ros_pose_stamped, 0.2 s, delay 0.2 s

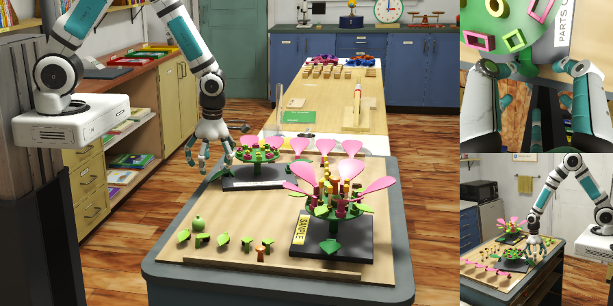R 440 148 78, -9 7 -99, -68 -73 1, 95, tips 0 -56 146, 53 -17 146, 32 45 146, -32 45 147, -53 -17 146. Base. Camera 869 -1300 634, -23 91 -33, 97 24 -3
pose: {position: {x: 0.4396, y: 0.1476, z: 0.0779}, orientation: {x: -0.929, y: 0.366, z: 0.053, w: 0.016}}
gripper: {position: 0.0948}
thumb: {thumb_x: 0.0000, thumb_y: -0.0556, thumb_z: 0.1463}
index: {index_x: 0.0528, index_y: -0.0173, index_z: 0.1461}
middle: {middle_x: 0.0322, middle_y: 0.0447, middle_z: 0.1460}
ring: {ring_x: -0.0323, ring_y: 0.0450, ring_z: 0.1466}
little: {little_x: -0.0528, little_y: -0.0171, little_z: 0.1464}
base: {forward: 0.0000, left: 0.0000, turn_left: 0.000}

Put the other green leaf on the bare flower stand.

pose: {position: {x: 0.4619, y: 0.1673, z: 0.0773}, orientation: {x: -0.929, y: 0.366, z: 0.053, w: 0.017}}
gripper: {position: 0.0949}
thumb: {thumb_x: 0.0000, thumb_y: -0.0559, thumb_z: 0.1463}
index: {index_x: 0.0531, index_y: -0.0175, index_z: 0.1461}
middle: {middle_x: 0.0322, middle_y: 0.0445, middle_z: 0.1460}
ring: {ring_x: -0.0320, ring_y: 0.0448, ring_z: 0.1467}
little: {little_x: -0.0527, little_y: -0.0172, little_z: 0.1464}
base: {forward: -0.0191, left: -0.0186, turn_left: 0.000}
